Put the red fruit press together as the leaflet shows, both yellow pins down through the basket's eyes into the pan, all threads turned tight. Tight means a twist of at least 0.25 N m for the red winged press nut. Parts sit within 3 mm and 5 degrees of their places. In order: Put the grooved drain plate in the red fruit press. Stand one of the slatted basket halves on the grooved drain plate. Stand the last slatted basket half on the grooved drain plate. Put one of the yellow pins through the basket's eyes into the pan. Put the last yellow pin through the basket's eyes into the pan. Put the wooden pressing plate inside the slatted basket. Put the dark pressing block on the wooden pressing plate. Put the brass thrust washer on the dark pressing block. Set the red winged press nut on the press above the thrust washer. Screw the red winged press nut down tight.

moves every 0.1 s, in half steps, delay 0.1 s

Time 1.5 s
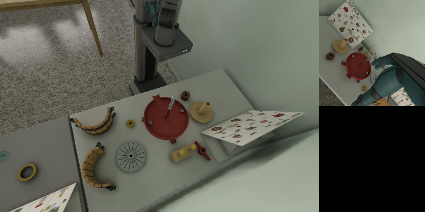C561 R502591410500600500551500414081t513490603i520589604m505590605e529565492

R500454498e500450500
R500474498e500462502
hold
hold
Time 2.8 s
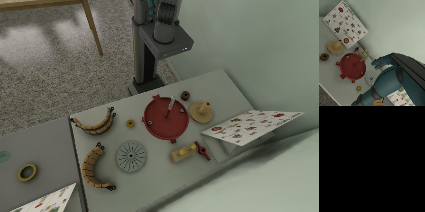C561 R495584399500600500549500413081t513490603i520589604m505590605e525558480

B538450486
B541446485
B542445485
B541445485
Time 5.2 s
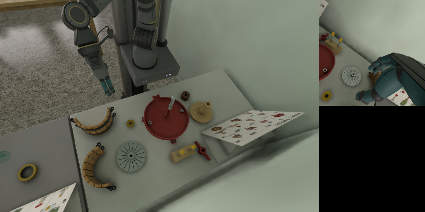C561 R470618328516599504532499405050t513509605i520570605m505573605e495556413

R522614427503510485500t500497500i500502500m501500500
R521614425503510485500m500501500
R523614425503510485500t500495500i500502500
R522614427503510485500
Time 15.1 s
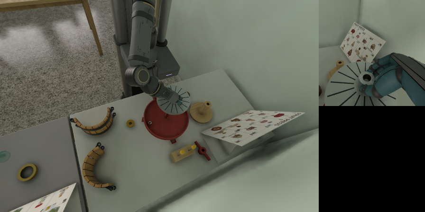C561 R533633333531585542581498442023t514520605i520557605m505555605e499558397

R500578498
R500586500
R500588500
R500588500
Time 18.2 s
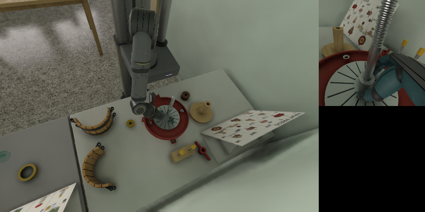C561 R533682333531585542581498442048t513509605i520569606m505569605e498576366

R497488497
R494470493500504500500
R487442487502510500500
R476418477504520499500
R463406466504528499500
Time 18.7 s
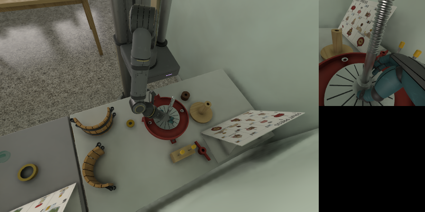C561 R532675332533585541579499439048t513509605i520569606m505569605e497571371

R450410456506536501500
R441428452508540500500
R435448450508544500500
R432468448508544500500
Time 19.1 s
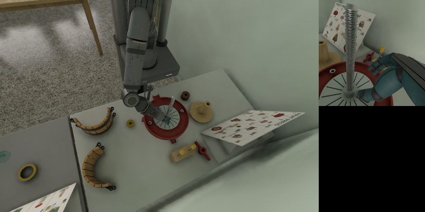C561 R523661324541584536564501423048t513509605i520569606m505569605e495566379

R430484449508544500500
R428494447508544500500
R428504449506544501500
R428506449506544501500
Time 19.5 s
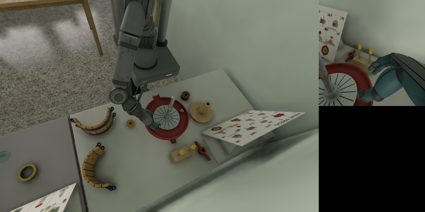C561 R513658317549582529545505411048t513509605i520569606m505569605e494566379

R428510449506544501500
R428508449508544500500
R428510449508544500500
R430510449506544501500
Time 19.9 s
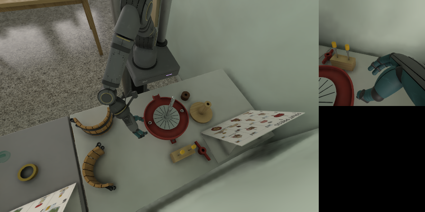C561 R499659306556581518517510402048t513509605i520569606m505569605e491568376

R428510449506544501500
R430510449506544501500
R429508451506544501500e499518478
R431508451506546501500
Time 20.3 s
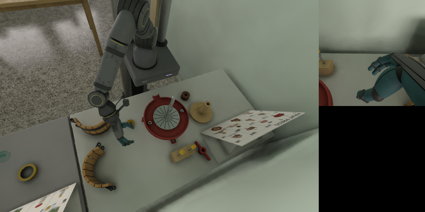C561 R486661297559580506490514402048t513509605i520569606m505569605e489571372

R431508451506546501500
R430510449508546500500
R430510449508544500500
R430508449506544501500
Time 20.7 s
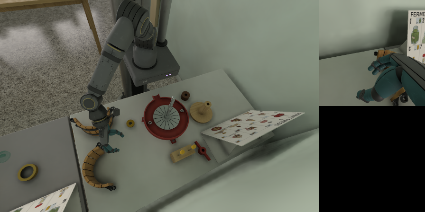C561 R474662288559580493464519409048t513509605i520569606m505569605e489576368

R433508450506544501500
R433508450507544502500
R433510450507544502500
R430510449507544502500
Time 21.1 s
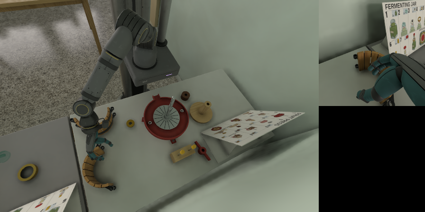C561 R461664279556581482442523422048t513509605i520569606m505569605e489581363

R431510451506544501500
R432508448508546500500
R432508448508546500500
R437508453506542501500
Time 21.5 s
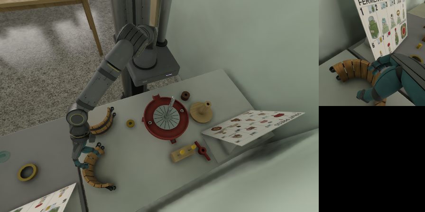C561 R450666271551582473425526439048t513509605i520569606m505569605e489588358

R449508461504534501500
R465504473502524501500
R482502486502514501500
R492500494
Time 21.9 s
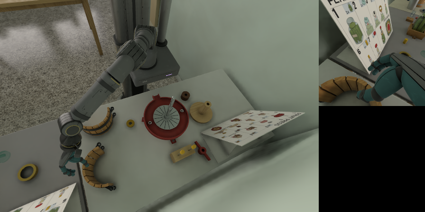C561 R440667263543583465413528459048t513509605i520569606m505569605e488600352

hold
hold
hold
R504512499t500506500i500495500m501495500
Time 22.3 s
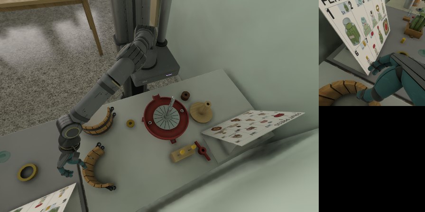C561 R440667263543583465413528460048t513509605i520569606m505569605e488600352

R507526496
R511542495i500495500m500495500
R511548493t500505500i500494500m500495500
R511546493t500504500i500494500m500495500
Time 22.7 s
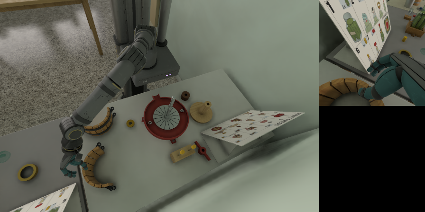C561 R441673262543583465413528460036t513515605i520563606m505564605e488603351

R509540494t500504500i500494500m500495500
R507524496t500505500i500494500m500495500
R504512499t500505500i500494500m500495500
Rt500505500i500494500m500495500
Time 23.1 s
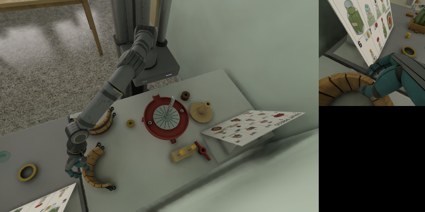C561 R442678261543583465413528460024t513520605i520556606m505557605e488606350

Rt500505500i500494500m500495500
Rt500505500i500494500m500495500
Rt500506500i500494500m500495500
Rt499506500i500493500m500495500
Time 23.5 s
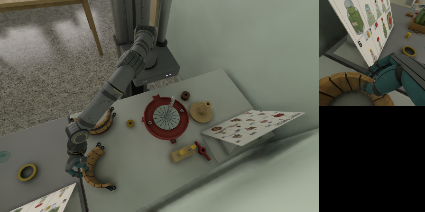C561 R442678262543583465413528460012t513526605i520549606m505551605e488606350

Rt499506500i500496500m500495500
Rt500506498i499496498m500498499
Rt501514495i498493497m499495497
Rt503521491i497489495m499491495
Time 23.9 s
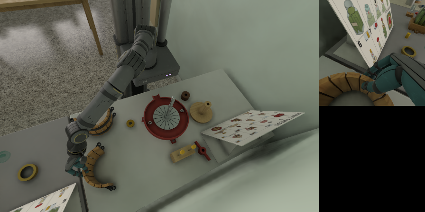C561 R442678262543583465413528460009t513527605i521548606m505550605e488606350

Rt503522491i497488495m499490495
Rt503522491i497487495m499489495
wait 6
R500498502
hold
hold
hold
Rt505523491
hold
hold
hold
hold
Rt504523491
hold
hold
hold
R500478502
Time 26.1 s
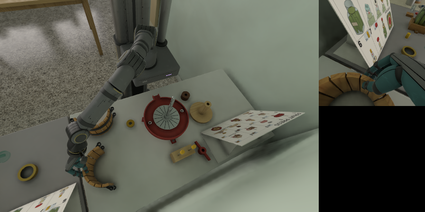C561 R442678262542583465413527460007t513528605i521546606m504549605e488606350

R500452502
R500414502498504500500
R501388504500510500500e530452515
R504370516500518500500e542440519
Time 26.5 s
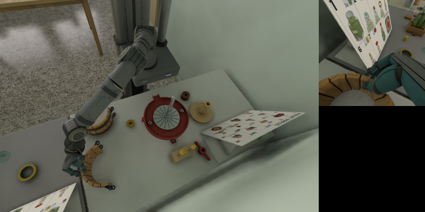C561 R442667262541583463412527462007t512528605i521546606m504549605e490600352

R508368527500524500500e551436525
R512374551500528500500e562424536
R515386572502534500500
R519408596501538498500
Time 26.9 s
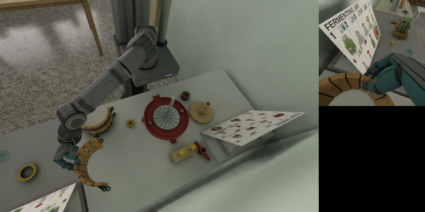C561 R443648267536583458407527474007t512528605i521546606m504549605e498591355

R523432614501540498500
R526458627500540498500
R528478633502540500500
R528492635502540500500
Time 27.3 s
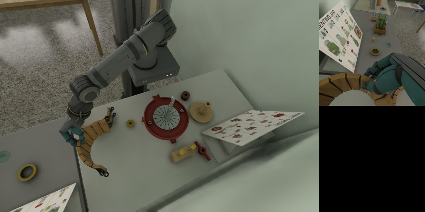C561 R448636289524583449404527499007t512528605i521546606m504549605e515575371

R530500635502540500500e588482576
R538502633502540500500e596500576
R548502630502542500500
R560502623502544500500
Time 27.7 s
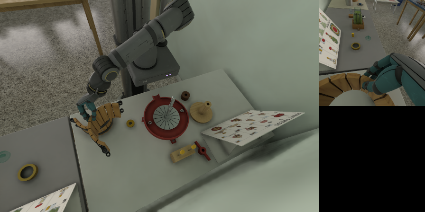C561 R453636310513583446406527519007t512528605i521546606m504549605e527572381

R572502619502544500500
R583500608502544500500
R594500599502544500500
R605500586502544500500
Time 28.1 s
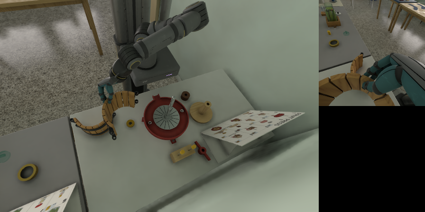C561 R467637332497583444416527546007t512528605i521546606m504549605e551585399

R613502576500544500500
R621500566500542500500
R625502556501540498500
R628500552501540498500
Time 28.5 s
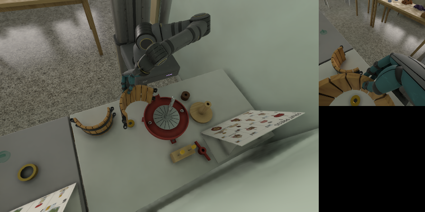C561 R485637343484583446428527564007t512528605i521546606m504549605e560599412

R629502547501540498500
R629502547502540500500
R628504545502538500500
R619518541502536500500
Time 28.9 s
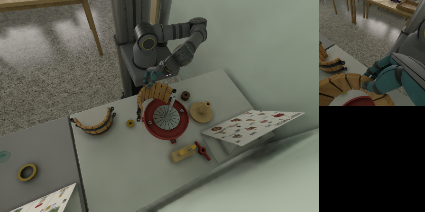C561 R509638353471583453447528581007t512528605i521546606m504549605e562613427

R603532537500532498500
R570546524500522498500
R536548512
R511534504
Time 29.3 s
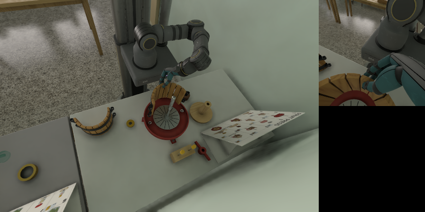C561 R524645358464583457460528587007t512528605i521546606m504549605e561619431

hold
R498502499
hold
hold
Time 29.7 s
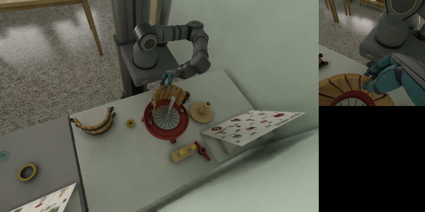C561 R524647358464583457460528587007t512528605i521546606m504549605e561620431

hold
hold
R497498497
hold
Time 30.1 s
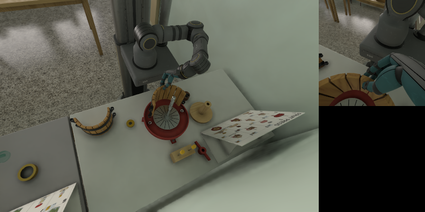C561 R524647358464583457460528587007t512528605i521546606m504549605e561620431

hold
hold
R502512493
R505526488498502499500
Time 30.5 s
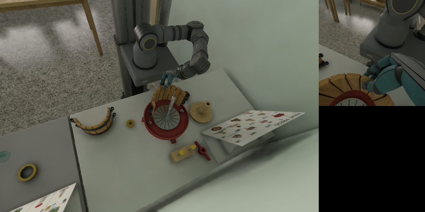C561 R524647358464583457460528587007t512528605i521546606m504549605e562619431

R506538484498504499500
R506540484
R505534486500502498500
R504528491
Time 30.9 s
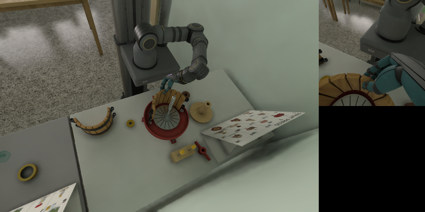C561 R525654355464583457462529588007t512528605i521546606m504549605e562622429

R502520493
R501518494
hold
hold
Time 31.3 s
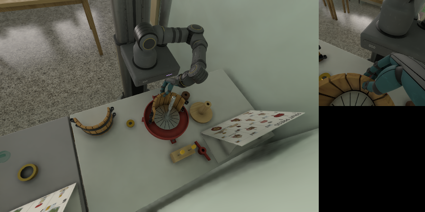C561 R525658354464583458462529588007t512528605i521546606m504549605e562623428

hold
R500502498t504518494i498491497m500492497
Rt501506499i499497499m500497499
Rt500499500i500501500m500501500
Rt500499500i500502500m500502500
Rt500499500i500503500m500502500
Rt500498500i500503500m500502500
Rt500495500i499507500m500506500
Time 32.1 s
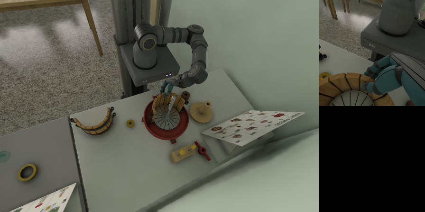C561 R526659354465583457462529588012t512526605i521549606m504551605e562623429

Rt500491499i500512500m500510500
Rt500487499i500515500m501515500
Rt500484499i499517499m501517500
Rt501483500i499517500m501514501
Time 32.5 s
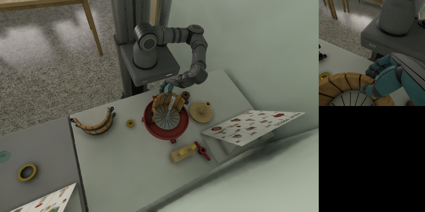C561 R526659354465583457462529588035t512515605i521562606m505564605e562623428

Rt501485501i499518500m500519500
Rt501483499i500518499m500518499
Rt500487498i500513498m500514499
hold
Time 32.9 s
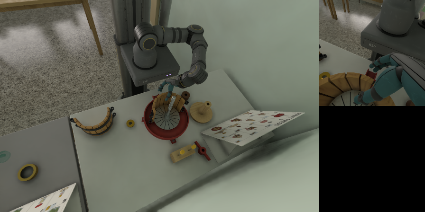C561 R526659354465583457462529588078t513495605i520585605m505585606e562623428

hold
hold
hold
Rt500509501i500496501m500496500
Rt500515501i500490501m500490500
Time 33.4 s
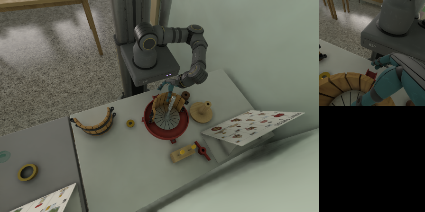C561 R526659354465583457462529588081t513491603i520588605m505589605e562623428

R498498499t500516501i500488501m500488500
Rt500514500m500488500
Rt500513500i500492499m500488500
Rt500507500i500491499m500488500
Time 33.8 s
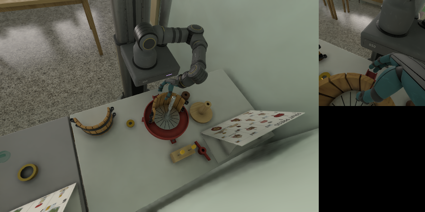C561 R525659354465583457462529588052t513510604i520575606m505574605e562623428

R500500498t500505500i500490500m500490500
Ri500495500m500495500
Ri500495500m500497500
Rt500504500i500498500m500498500
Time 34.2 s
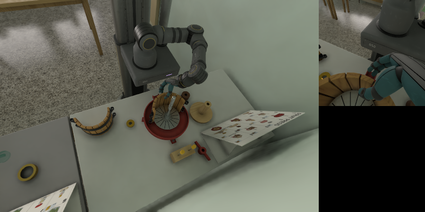C561 R526659354465583457462529588036t513516604i520564605m505564605e562623428

Rt500499500i500499500
Rt500503500i500498500m500498500
Rt500499500i500499500m501500500
hold
R500492500500498500500m500501500
R501472504502492500500
R503448505501484498500
R504422507503474497500
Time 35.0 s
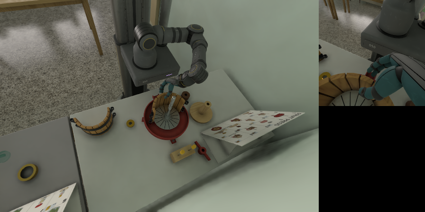C561 R526656355466583457460529587036t513515604i520563605m505564605e562621430

R502410508503464495500
R499410502505458497500
R493422496505456497500
R487436489506456499500
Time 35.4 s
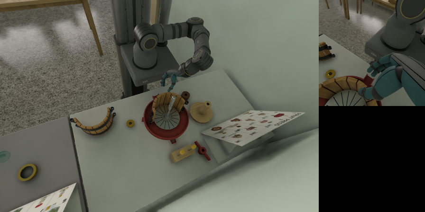C561 R527641356478585453443528577036t513515604i520563605m505564605e560613435

R482450484506456499500
R479462480506456499500
R477472475506456499500
R475480471506454499500
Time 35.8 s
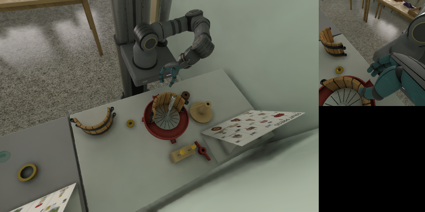C561 R524633353492587452425527560036t513515604i520563605m505564605e558606437

R472486468508454498500
R469494464508454498500
R468500462506456499500
R465506459506456501500
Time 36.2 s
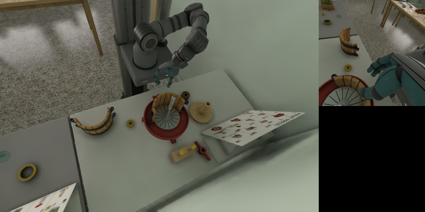C561 R520631348506589456411525538036t513515604i520563605m505564605e556599436

R464510459506456501500
R463514455506456501500
R463518455506456499500
R462522454506456499500
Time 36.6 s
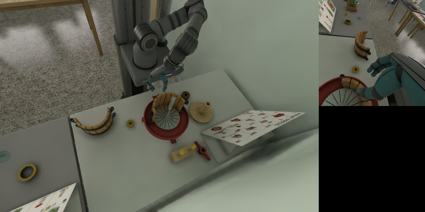C561 R514632341518591463404524514036t513515604i520563605m505564605e553590431

R461524456506456501500
R459524456506454501500
R459522456506454501500
R457522459506454501500
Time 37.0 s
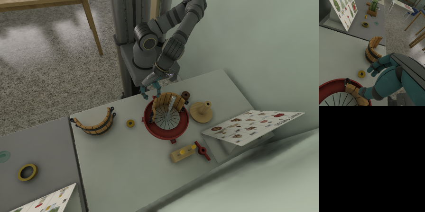C561 R508637334527593473404524489036t513515604i520563605m505564605e548580424

R457522459504456501500
R458522461505456503500
R456522463505456503500
R457524465505456503500
